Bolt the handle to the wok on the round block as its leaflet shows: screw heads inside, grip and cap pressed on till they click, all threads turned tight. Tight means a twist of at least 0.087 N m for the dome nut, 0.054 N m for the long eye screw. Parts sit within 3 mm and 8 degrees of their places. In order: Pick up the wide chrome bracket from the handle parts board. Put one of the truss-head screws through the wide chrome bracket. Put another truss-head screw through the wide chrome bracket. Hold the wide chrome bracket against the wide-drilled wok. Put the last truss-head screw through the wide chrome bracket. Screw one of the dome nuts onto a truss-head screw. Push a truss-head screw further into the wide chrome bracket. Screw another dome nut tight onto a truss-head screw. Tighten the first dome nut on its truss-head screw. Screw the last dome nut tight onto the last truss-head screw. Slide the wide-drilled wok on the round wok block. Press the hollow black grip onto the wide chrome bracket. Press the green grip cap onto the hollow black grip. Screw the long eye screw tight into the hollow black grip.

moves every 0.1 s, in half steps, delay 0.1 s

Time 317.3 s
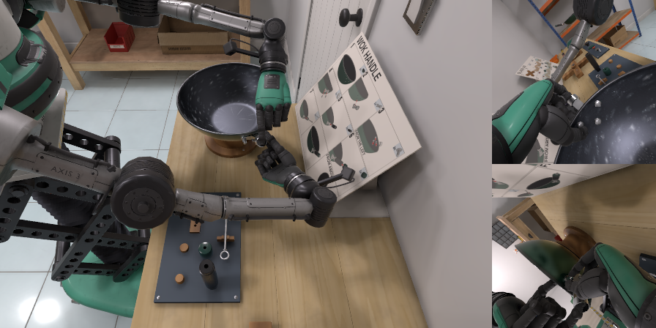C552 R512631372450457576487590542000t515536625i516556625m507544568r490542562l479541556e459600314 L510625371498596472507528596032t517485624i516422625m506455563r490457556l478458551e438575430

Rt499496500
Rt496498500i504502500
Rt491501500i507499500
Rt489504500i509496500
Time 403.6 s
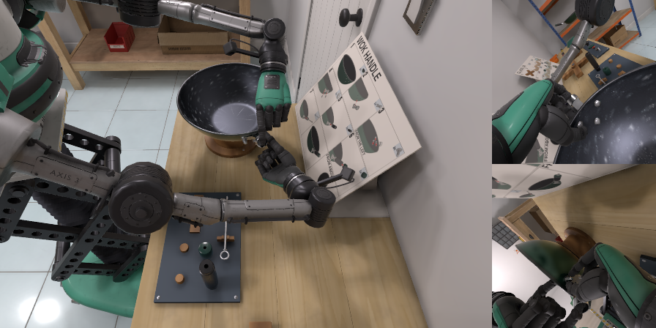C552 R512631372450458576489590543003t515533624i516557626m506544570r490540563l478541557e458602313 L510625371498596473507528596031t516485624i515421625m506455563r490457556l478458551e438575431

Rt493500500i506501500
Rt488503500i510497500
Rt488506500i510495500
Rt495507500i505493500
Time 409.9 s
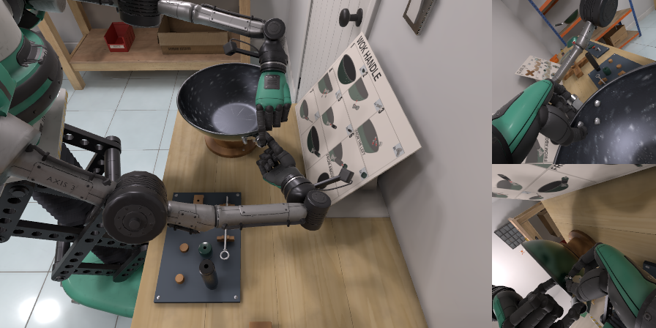C552 R512631372451458576498588548000t514536624i517556625m507545563r490542556l478542551e456605311 L510625371498596473507527596031t516485624i515421625m506455563r490457556l478458551e438575431

R500500500496496506500 Li502515499
R500500500493494512500t504513496r500501499
Rt505514496i502488496
Rt505516495i502487495
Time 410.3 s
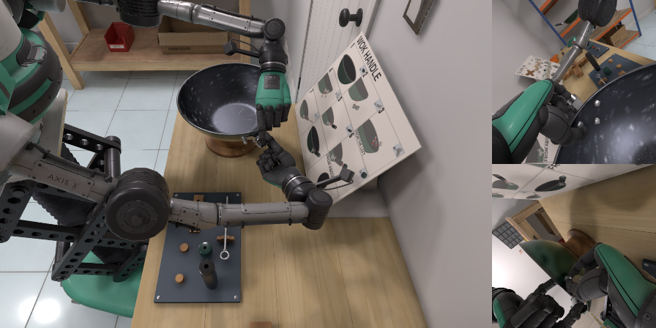C552 R512631372451457576492589545000t514536624i517556625m507545563r490543556l478542551e457603312 L510625371498596473507528596031t516485624i515421625m506455563r490457556l478458551e438575431

R500498500500498500500t506518494i502485494
Rt506521492i502483492
Rt506523491i503480491
Rt507525489i505478489
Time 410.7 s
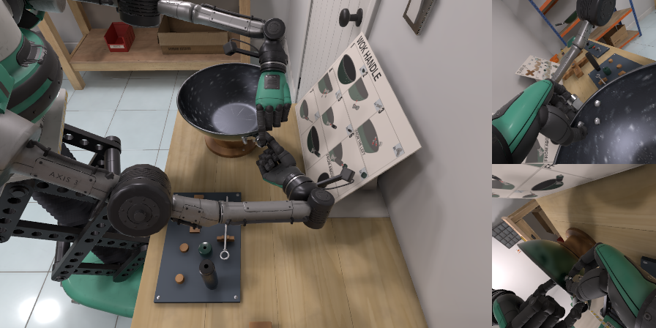C552 R512631372450457576492589545000t514537624i516556625m507545563r490543556l478542551e458603313 L510625371498596473507528596031t516485624i515421625m506455563r490457556l478458551e438575431

Rt507527488i505476488
hold
hold
hold
hold
hold
hold
hold
hold
hold
Lt499480496
hold
hold
Rt509527488
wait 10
R501498502496498506500
R501498502492494511500
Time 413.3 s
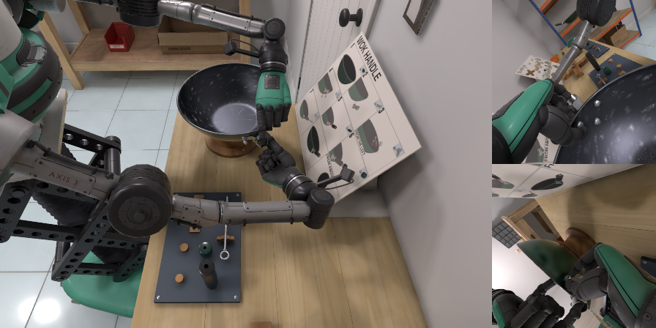C552 R512631372450457576491589545000t515537624i516556625m507545563r490543556l478542551e458603313 L510625371498596473507528596031t516485624i515421625m506455563r490457556l478458551e438575431

hold
R504500503497498504500
hold
hold
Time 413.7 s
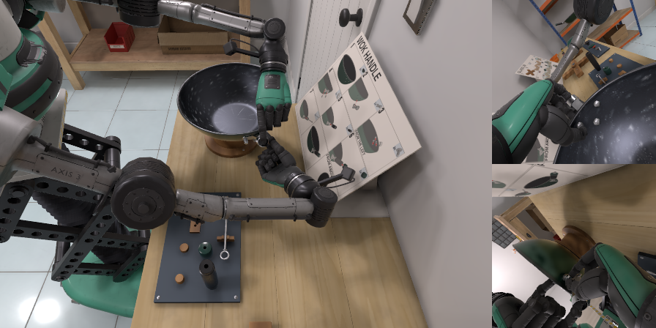C552 R512631372450458575486590541000t516538624i516554624m507545563r490543556l478542551e460600314 L510625371498596473507527596032t516485624i515421625m506455563r490457556l478458551e438575431

Rt506525488i504478489
R504498503497500504500
R504500503495496509500
R504500503494496510500e526456532
hold
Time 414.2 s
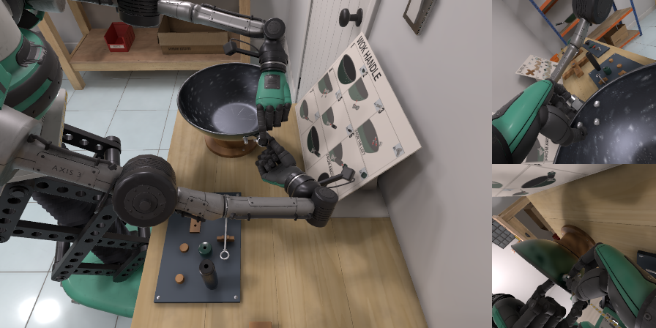C552 R512631372450457575481590539000t515539623i517554624m507545563r490543556l478542551e463595318 L510625371498596473506527596032t516485624i515422625m506455563r490457556l478458551e438575431

hold
R501494506500500500500t503514494i503481491
Rt503508498i502486494r500500501
Rt502493505i498506502m500499511r500497510l501497509
